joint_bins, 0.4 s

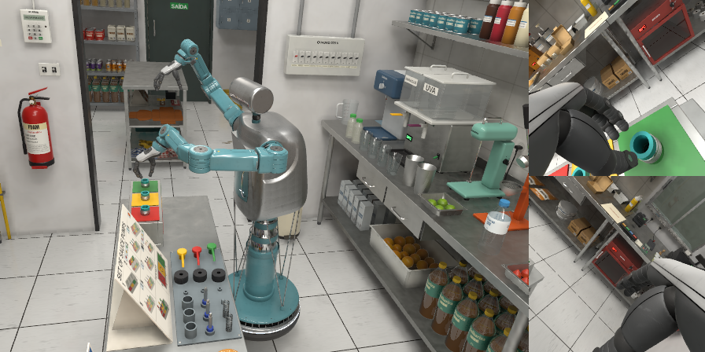R joints 148 70 -81 95 -84 110 -154, 403 -409 487, 0 0 -100, 100 0 0, 96, tips 15 -12 123, 21 106 124, 4 106 125. L joints 99 -5 -87 75 52 -87 84, 564 -94 177, 1 -3 -100, -100 -7 -1, 26, tips 15 -25 125, 25 -67 126, 6 -67 125. Torso joints 265. Base. Camera 731 1739 1039, -34 -84 -42, -94 34 8

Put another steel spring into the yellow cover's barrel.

128 128 128 128 128 128 128 255 128 128 128 128 128 128 128 128 128 130 182 130 197 133 110 148 107 128 128 128 127 127 128 128 128 128 128 128 128 128
